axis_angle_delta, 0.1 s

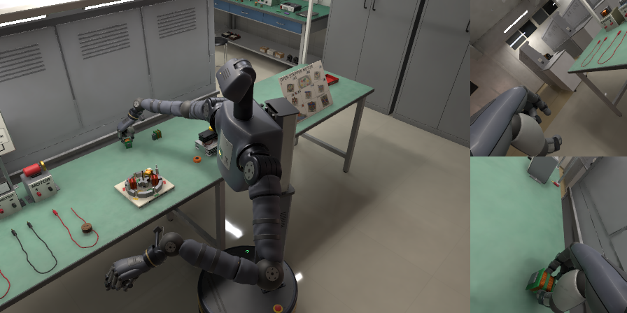R 431 -723 822, 0 -1 -100, 100 7 0, 15, tips 15 24 124, 15 64 125, 6 43 74, -10 40 65, -22 39 59. L 600 328 973, 46 9 -88, -89 9 -45, 23, tips 15 -20 124, 15 -73 125, 6 -43 74, -10 -40 66, -22 -39 59. Base. Camera 533 1122 1997, -30 -75 -59, -93 37 1

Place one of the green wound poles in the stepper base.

right position: 0.0 0.0 0.0; gripper: 0.0; thumb: 0.5 4.2 -1.8; index: 0.8 -3.7 -2.0; middle: 0.1 0.0 -0.3; ring: 0.0 0.0 -0.2; little: 0.1 0.1 -0.3
left position: 0.0 0.0 0.0; gripper: 2.3; thumb: -0.1 0.1 0.0; middle: 0.0 0.0 0.0; ring: 0.0 0.0 0.0; little: 0.1 0.0 -0.1
